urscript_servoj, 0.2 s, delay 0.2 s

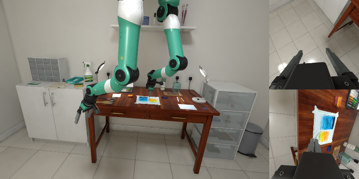R joints 24 -31 101 -27 -47 -37, 137 -349 120, 25 -47 -84, 38 -75 54, 1. L joints 0 -6 75 0 -41 0, 330 199 83, 48 0 -88, 0 -100 0, 80. Torso joints 468. Base. Camera -306 638 517, 50 -81 -31, -85 -53 4
servoj([0.4202, -0.5378, 1.7661, -0.4671, -0.8231, -0.6440]) # right
rq_move(251) # right
servoj([0.0007, -0.0973, 1.3159, 0.0008, -0.7176, -0.0005]) # left
rq_move(0) # left
set_torso([0.468])
set_base([0.000, 0.000, 0.0000])

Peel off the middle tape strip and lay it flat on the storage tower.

servoj([0.4367, -0.5437, 1.8085, -0.4704, -0.8374, -0.6690]) # right
rq_move(255) # right
servoj([-0.0001, -0.0970, 1.3157, -0.0002, -0.7181, 0.0007]) # left
